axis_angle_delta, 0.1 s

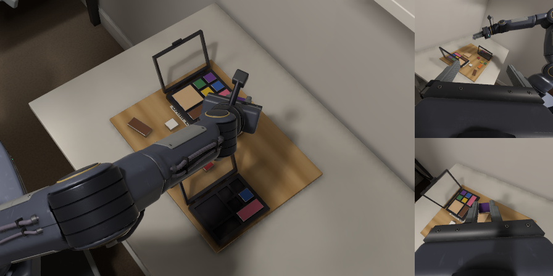R 656 -118 189, 58 54 -61, 68 -73 1, 25. L 364 252 321, 47 -84 -26, -80 -53 27, 110. Base. Camera 259 -639 1110, 27 44 -86, 87 -49 3

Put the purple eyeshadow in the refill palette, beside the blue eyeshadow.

right position: -1.0 -3.1 -0.6; rotation: 0.05 0.02 1.00 9.9; gripper: 2.1
left position: 0.0 0.0 0.0; rotation: 0.67 -0.63 0.39 0.1
base: 0.0 0.0 0.0
